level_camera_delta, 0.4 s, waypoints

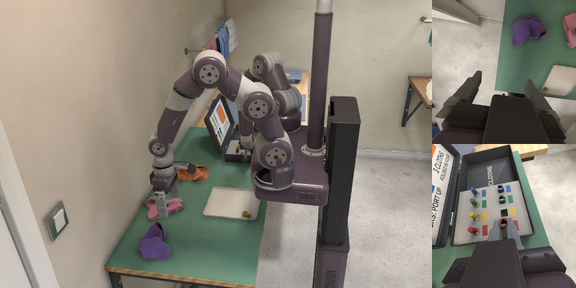R 132 959 1736, 16 67 73, 98 -1 -21, 16. L -197 749 1014, 0 100 0, 24 0 97, 94. Base. Camera 1040, -3 47 88, 100 6 0

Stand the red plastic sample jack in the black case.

R500504499500500500494 L500500500500500500500
